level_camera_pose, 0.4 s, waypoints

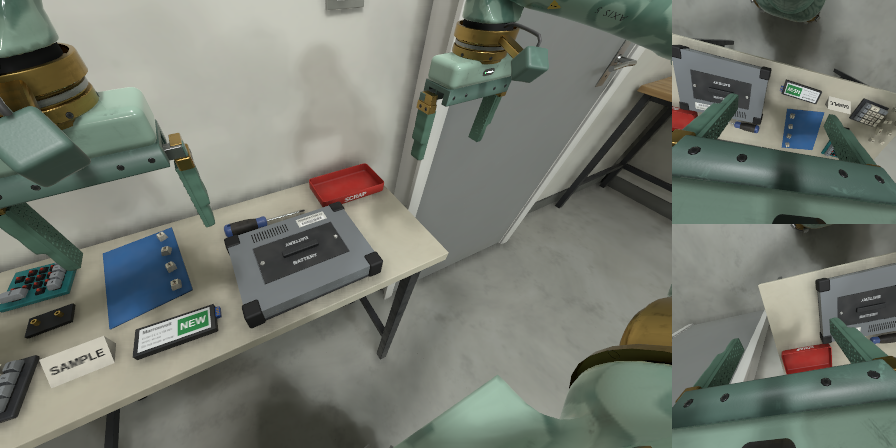R 179 223 389, 0 100 0, -89 0 -45, 110. L -190 199 176, 0 100 1, -89 0 -45, 110. Base. Camera 505, 0 73 68, 100 0 0
R545556347500600500411500455110 L452550294500600501411500455110 B500500500

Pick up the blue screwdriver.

B544453497
